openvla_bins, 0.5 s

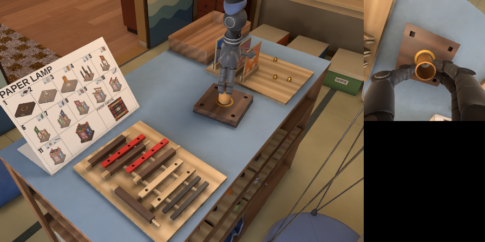R 170 -135 1170, -1 75 67, -23 65 -73, 36, tips 0 -29 176, 15 28 178, -15 30 178. Base. Camera 797, 0 -74 -68

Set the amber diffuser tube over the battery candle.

128 130 130 128 128 128 65 128 101 138 128 150 135 128 149 135 128 128 128
